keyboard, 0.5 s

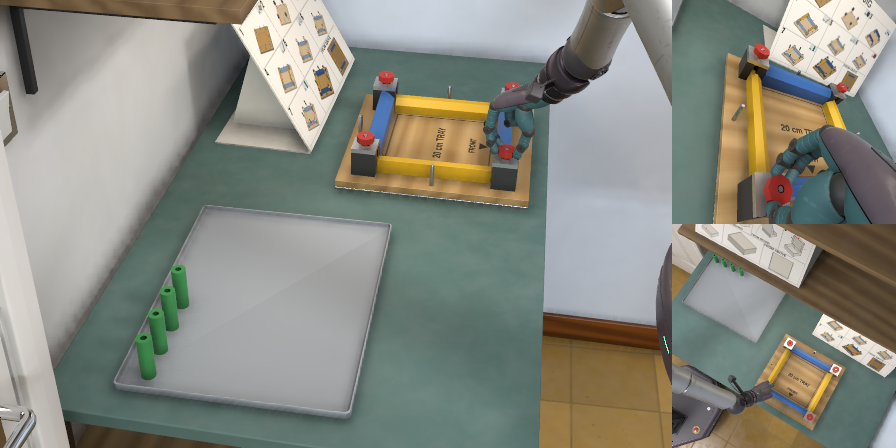R 301 862 1480, -1 100 -1, -75 0 67, 23, tips 14 27 124, 25 64 125, 6 65 125, -10 41 58, -21 41 52. Base. Camera 1755, 0 57 82, 100 0 0

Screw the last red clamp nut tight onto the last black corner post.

> f1 s1 e34 x15 thumb 1 4 -1 index -1 -2 -1 middle 0 -3 -1 ring -1 2 -2 little 0 1 -1
